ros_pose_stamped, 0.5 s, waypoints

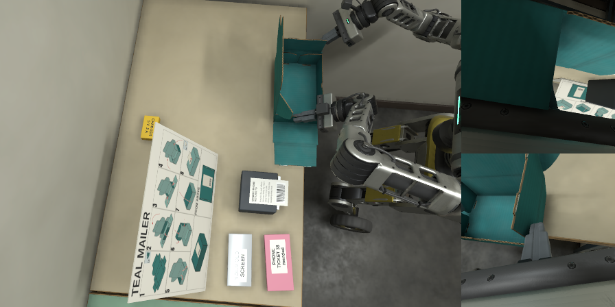R 432 -258 112, 65 34 -68, 46 -89 0, 0. L 448 -8 48, 80 13 -58, -18 98 -2, 2. Base. Camera 581 426 1011, 5 -27 -96, -97 -23 1
right_pose: {position: {x: 0.4319, y: -0.2579, z: 0.1116}, orientation: {x: -0.891, y: -0.218, z: -0.387, w: 0.093}}
right_gripper: {position: 0.0000}
left_pose: {position: {x: 0.4477, y: -0.0084, z: 0.0481}, orientation: {x: -0.083, y: 0.885, z: 0.033, w: 0.458}}
left_gripper: {position: 0.0023}
base: {forward: 0.0000, left: 0.0000, turn_left: 0.000}

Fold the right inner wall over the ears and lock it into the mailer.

right_pose: {position: {x: 0.4330, y: -0.2564, z: 0.1122}, orientation: {x: -0.890, y: -0.217, z: -0.388, w: 0.095}}
right_gripper: {position: 0.0001}
left_pose: {position: {x: 0.4455, y: -0.0070, z: 0.0420}, orientation: {x: -0.069, y: 0.887, z: 0.034, w: 0.455}}
left_gripper: {position: 0.0001}
base: {forward: 0.0003, left: 0.0000, turn_left: 0.000}
